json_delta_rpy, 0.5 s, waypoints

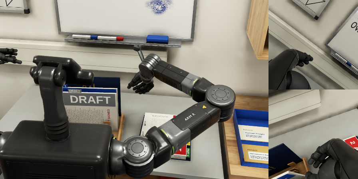R 532 -157 1126, 17 68 -71, 77 -54 -33, 15, tips 15 32 124, 21 62 125, 4 62 125, -13 63 122, -27 65 110. L 527 341 1252, 50 -81 -30, -85 -52 -1, 96, tips 15 12 123, 21 -106 124, 4 -106 125, -13 -107 122, -28 -104 102. Base. Camera -687 -277 1823, 86 8 -50, 9 -100 -1

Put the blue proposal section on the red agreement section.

{"right": {"position": {"x": 11.9, "y": 137.8, "z": 16.4}, "rotation": {"roll": -16.6, "pitch": -13.3, "yaw": 27.1}, "thumb": {"thumb_x": 0.0, "thumb_y": 0.1, "thumb_z": 0.0}, "index": {"index_x": -0.1, "index_y": 0.3, "index_z": 0.0}, "middle": {"middle_x": 0.0, "middle_y": 0.4, "middle_z": -0.1}, "ring": {"ring_x": 0.1, "ring_y": -0.3, "ring_z": -0.4}, "little": {"little_x": -0.1, "little_y": -0.1, "little_z": 0.0}}, "left": {"position": {"x": 0.2, "y": 0.5, "z": -0.4}}, "base": {"forward": 0.0, "left": -0.2, "turn_left": 0.0}}
